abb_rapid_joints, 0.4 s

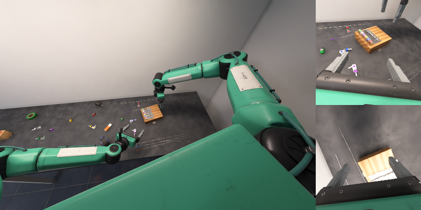R joints 86 39 -113 91 84 -69 -21, 606 -250 126, -2 -7 -100, -97 26 0, 100. L joints 64 33 -119 120 155 53 98, 459 -7 114, 65 -60 -47, -68 -73 0, 97. Torso joints 805. Base. Head -22 51. Camera 126 -29 750, 57 -23 -78, -38 -93 0
T_ROB_R: MoveAbsJ [86.0,39.4,-112.7,90.9,84.4,-68.6,-21.4], vmax, fine, tool0;
T_ROB_R: g_MoveTo 99.5;
T_ROB_L: MoveAbsJ [63.9,32.9,-119.0,119.8,155.1,53.2,97.8], vmax, fine, tool0;
T_ROB_L: g_MoveTo 97.4;
Set_torso [805.1];
Set_base [0.0,0.0,0.0];
Set_head [-22.1,51.4];

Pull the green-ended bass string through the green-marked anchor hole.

T_ROB_R: MoveAbsJ [82.9,31.3,-110.5,72.2,89.2,-68.7,-33.0], vmax, fine, tool0;
T_ROB_R: g_MoveTo 19.9;
T_ROB_L: MoveAbsJ [63.8,32.8,-119.0,119.8,155.1,53.3,97.8], vmax, fine, tool0;
T_ROB_L: g_MoveTo 26.1;
Set_torso [806.0];
Set_base [0.1,-0.3,0.0];
